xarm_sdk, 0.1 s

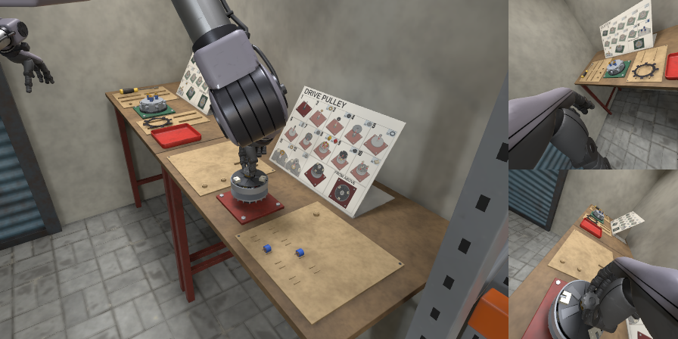R 283 -359 117, -2 1 -100, 92 39 -1, 26, tips 14 27 124, 22 68 125, 5 68 125, -12 41 57, -27 39 52. L 592 425 260, 0 0 -100, -100 0 0, 96, tips 15 12 123, 26 -105 124, 5 -106 125, -16 -106 122, -40 -102 103. Base. Camera -541 -424 594, 86 5 -50, 6 -100 0
right.set_servo_cartesian([282.9, -358.9, 116.9, -179.4, -0.9, 113.2])
right.set_gripper_position(232)
right.move_thumb(14.4, 26.8, 124.3)
right.move_index(22.3, 67.8, 124.8)
right.move_middle(5.0, 68.2, 125.0)
right.move_ring(-11.6, 41.2, 56.8)
right.move_little(-27.4, 38.7, 52.0)
left.set_servo_cartesian([592.1, 424.7, 259.9, 180.0, -0.1, -90.0])
left.set_gripper_position(850)
left.move_thumb(15.0, 12.0, 123.1)
left.move_index(25.9, -105.4, 124.4)
left.move_middle(5.0, -106.2, 125.3)
left.move_ring(-16.1, -106.3, 121.7)
left.move_little(-39.7, -102.0, 103.2)
base.move(0.0, 0.0, 0.0)

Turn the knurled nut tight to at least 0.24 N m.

right.set_servo_cartesian([284.2, -358.1, 116.7, -179.8, -0.1, 84.3])
right.set_gripper_position(99)
right.move_thumb(16.7, 43.2, 119.6)
right.move_index(21.8, 60.2, 123.4)
right.move_middle(5.0, 60.9, 122.8)
right.move_ring(-11.6, 42.6, 56.0)
right.move_little(-27.2, 38.8, 51.5)
left.set_servo_cartesian([592.5, 424.6, 260.0, 180.0, 0.0, -90.0])
base.move(0.1, 0.0, 0.0)
